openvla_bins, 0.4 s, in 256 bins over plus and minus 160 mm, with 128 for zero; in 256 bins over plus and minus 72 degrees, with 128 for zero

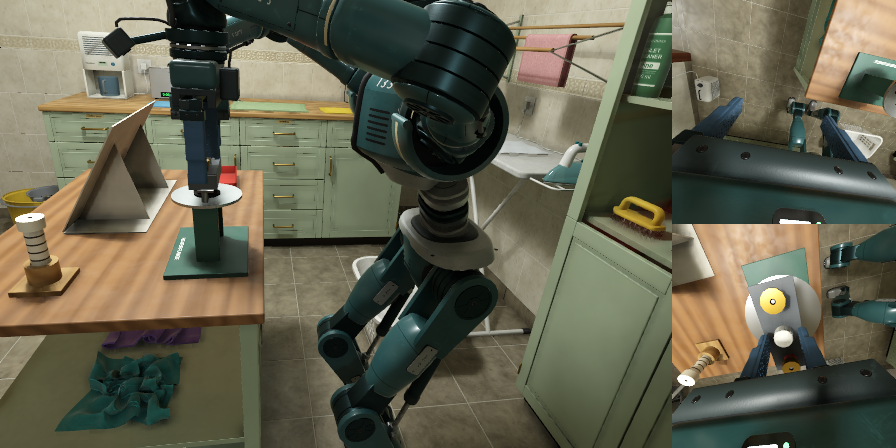R -278 -150 882, -5 91 41, 98 -3 18, 39. L -168 -82 535, -7 91 40, -15 -40 90, 110. Base. Camera 469, 6 -91 -40

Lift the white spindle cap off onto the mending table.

128 131 129 128 128 128 91 128 128 128 128 128 128 255 128 128 128
